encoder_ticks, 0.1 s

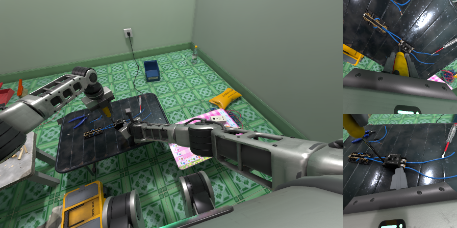R joints 46 -10 -87 33 -3 -18 -113, 568 120 302, 67 43 -60, 54 -84 0, 0. L joints 66 18 -71 49 65 -82 -119, 579 176 410, 2 0 -100, 54 -84 1, 27. Torso joints 21. Base. Head -15 50. Camera 114 -19 889, 62 -16 -77, -25 -97 0
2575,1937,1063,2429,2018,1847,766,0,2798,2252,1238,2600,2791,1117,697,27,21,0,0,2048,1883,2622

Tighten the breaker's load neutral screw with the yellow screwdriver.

2575,1936,1062,2428,2019,1848,766,0,2799,2247,1229,2590,2793,1119,610,0,21,0,0,2048,1883,2622
